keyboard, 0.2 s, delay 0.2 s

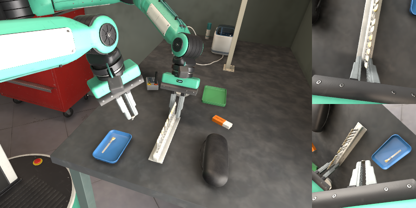R -50 329 428, 30 95 10, -82 31 -49, 8. L 78 416 544, -11 94 -33, -95 0 32, 12. Camera 438, 3 58 82, 100 -4 0

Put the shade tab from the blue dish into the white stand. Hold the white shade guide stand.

R> d10 r2 w4 k6 q5 l3 L> x12
